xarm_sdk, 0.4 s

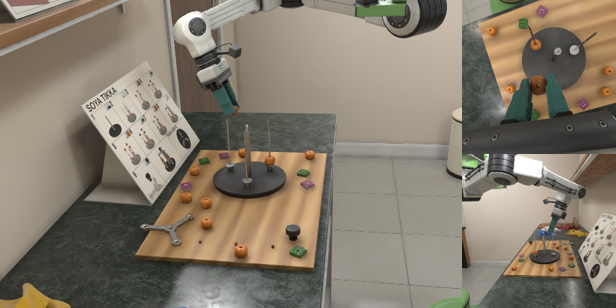R 771 23 1023, -39 5 -92, 14 99 0, 25. Base. Camera 475 1347 1494, 20 -89 -41, -98 -20 -6
arm.set_servo_cartesian([771.3, 23.2, 1022.6, -179.9, -23.3, 171.8])
arm.set_gripper_position(226)
base.move(0.0, 0.0, 0.0)

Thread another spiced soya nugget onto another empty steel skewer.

arm.set_servo_cartesian([783.3, 44.3, 1023.7, -179.9, -23.4, 175.7])
arm.set_gripper_position(201)
base.move(0.1, 0.0, 0.0)
